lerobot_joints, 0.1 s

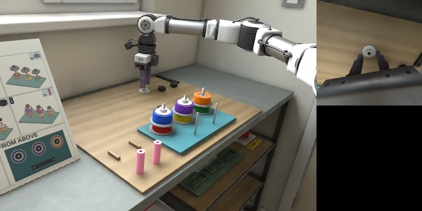R joints 38 94 -93 69 95 -89 7, 873 -46 42, 0 0 -100, 40 -92 0, 38. Torso joints 563. Base. Camera 185 676 404, 59 -70 -41, -74 -67 7
{"j1.pos": 38.4, "j2.pos": 94.2, "j3.pos": -92.5, "j4.pos": 68.6, "j5.pos": 94.7, "j6.pos": -89.2, "j7.pos": 6.8, "grip.pos": 34, "t1.pos": 563.1, "forward.pos": 0.0, "left.pos": 0.0, "turn_left.pos": 0.0}

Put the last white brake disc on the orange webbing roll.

{"j1.pos": 38.4, "j2.pos": 94.0, "j3.pos": -92.6, "j4.pos": 68.6, "j5.pos": 94.6, "j6.pos": -89.0, "j7.pos": 6.8, "grip.pos": 34, "t1.pos": 563.1, "forward.pos": -0.1, "left.pos": -0.1, "turn_left.pos": 0.0}
